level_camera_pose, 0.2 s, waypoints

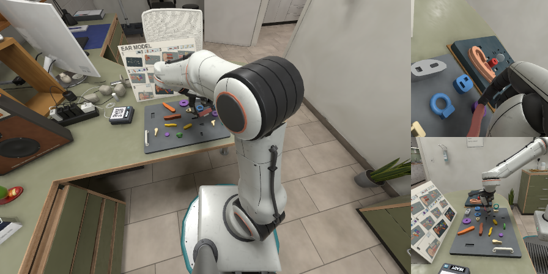R -4 540 542, 16 98 -10, 84 -8 54, 53, tips 21 15 177, 21 115 178, 9 64 89, -14 60 80, -31 59 73. Camera 602, 0 83 56, 100 0 0
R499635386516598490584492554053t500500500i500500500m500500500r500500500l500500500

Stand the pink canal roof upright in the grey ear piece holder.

R494635384500599513590494542038t500512500i500489500r500499500l501500500
